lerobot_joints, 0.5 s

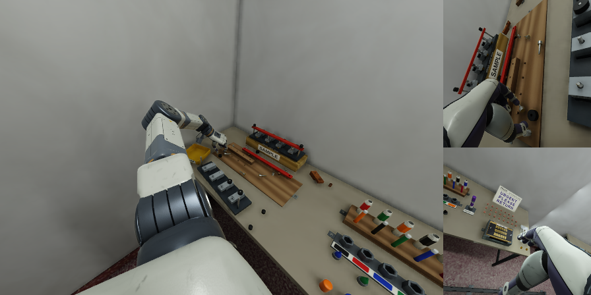R joints -50 83 105 110 96 -107 13, 338 -497 434, 0 0 -100, 100 0 0, 96, tips 15 -12 123, 21 106 124, 4 106 125, -13 107 122, -28 104 102. L joints 6 95 -49 54 -10 50 66, 368 756 55, 14 21 -97, -83 55 0, 21, tips 15 -22 124, 15 -72 125, 7 -44 74, -10 -40 66, -21 -39 60. Torso joints 738. Base. Head 67 36. Camera 85 81 609, 32 74 -59, 92 -40 0
{"right_j1.pos": -50.1, "right_j2.pos": 82.9, "right_j3.pos": 104.8, "right_j4.pos": 109.8, "right_j5.pos": 95.9, "right_j6.pos": -106.7, "right_j7.pos": 13.5, "right_grip.pos": 100, "right_thumb_x.pos": 14.9, "right_thumb_y.pos": -12.0, "right_thumb_z.pos": 123.1, "right_index_x.pos": 21.1, "right_index_y.pos": 105.6, "right_index_z.pos": 124.2, "right_middle_x.pos": 3.9, "right_middle_y.pos": 106.3, "right_middle_z.pos": 125.3, "right_ring_x.pos": -12.6, "right_ring_y.pos": 106.7, "right_ring_z.pos": 121.6, "right_little_x.pos": -28.1, "right_little_y.pos": 104.4, "right_little_z.pos": 102.2, "left_j1.pos": 5.9, "left_j2.pos": 94.9, "left_j3.pos": -48.8, "left_j4.pos": 53.9, "left_j5.pos": -10.1, "left_j6.pos": 50.3, "left_j7.pos": 66.0, "left_grip.pos": 22, "left_thumb_x.pos": 14.9, "left_thumb_y.pos": -22.0, "left_thumb_z.pos": 124.0, "left_index_x.pos": 15.2, "left_index_y.pos": -71.7, "left_index_z.pos": 125.2, "left_middle_x.pos": 6.7, "left_middle_y.pos": -43.6, "left_middle_z.pos": 74.3, "left_ring_x.pos": -9.7, "left_ring_y.pos": -40.5, "left_ring_z.pos": 66.4, "left_little_x.pos": -21.1, "left_little_y.pos": -38.9, "left_little_z.pos": 59.8, "t1.pos": 737.7, "forward.pos": 0.0, "left.pos": 0.0, "turn_left.pos": 0.0, "pan.pos": 66.7, "tilt.pos": 36.1}

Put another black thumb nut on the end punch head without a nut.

{"right_j1.pos": -50.1, "right_j2.pos": 82.9, "right_j3.pos": 104.8, "right_j4.pos": 109.8, "right_j5.pos": 95.8, "right_j6.pos": -106.7, "right_j7.pos": 13.6, "right_grip.pos": 100, "right_thumb_x.pos": 14.9, "right_thumb_y.pos": -12.0, "right_thumb_z.pos": 123.1, "right_index_x.pos": 21.1, "right_index_y.pos": 105.6, "right_index_z.pos": 124.3, "right_middle_x.pos": 3.9, "right_middle_y.pos": 106.3, "right_middle_z.pos": 125.3, "right_ring_x.pos": -12.6, "right_ring_y.pos": 106.7, "right_ring_z.pos": 121.6, "right_little_x.pos": -28.1, "right_little_y.pos": 104.3, "right_little_z.pos": 102.2, "left_j1.pos": 5.7, "left_j2.pos": 93.8, "left_j3.pos": -48.4, "left_j4.pos": 53.1, "left_j5.pos": -10.6, "left_j6.pos": 49.3, "left_j7.pos": 66.0, "left_grip.pos": 22, "left_thumb_x.pos": 14.8, "left_thumb_y.pos": -21.9, "left_thumb_z.pos": 124.0, "left_index_x.pos": 15.2, "left_index_y.pos": -71.8, "left_index_z.pos": 125.2, "left_middle_x.pos": 6.7, "left_middle_y.pos": -43.6, "left_middle_z.pos": 74.4, "left_ring_x.pos": -9.7, "left_ring_y.pos": -40.5, "left_ring_z.pos": 66.4, "left_little_x.pos": -20.9, "left_little_y.pos": -38.8, "left_little_z.pos": 59.8, "t1.pos": 737.8, "forward.pos": 0.1, "left.pos": 0.0, "turn_left.pos": 0.0, "pan.pos": 66.6, "tilt.pos": 36.1}
